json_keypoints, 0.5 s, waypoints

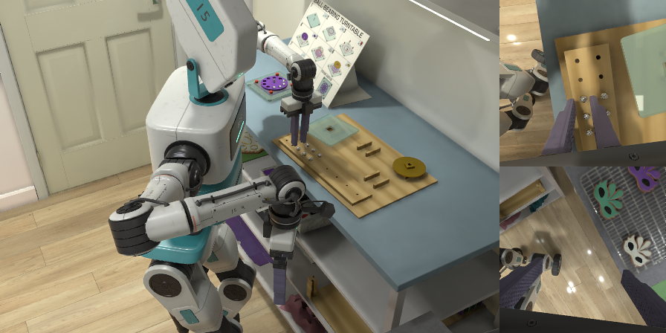R 323 -392 197, 0 0 -100, 0 -100 0, 128. L 276 322 61, -3 -1 -100, 76 65 -3, 23. Base. Camera 428 -1289 1194, -15 78 -61, 98 18 -2
{"right": {"points": [323.4, -392.3, 316.7, 323.4, -318.4, 196.7, 323.4, -466.4, 196.8]}, "left": {"points": [279.0, 323.3, 180.9, 292.4, 336.0, 60.3, 259.5, 307.6, 61.5]}, "base": [0.0, 0.0, 0.000]}

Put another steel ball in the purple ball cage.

{"right": {"points": [323.4, -392.5, 316.6, 323.5, -318.5, 196.6, 323.4, -466.5, 196.6]}, "left": {"points": [278.7, 323.5, 154.1, 292.8, 336.9, 33.7, 260.1, 308.2, 34.5]}}
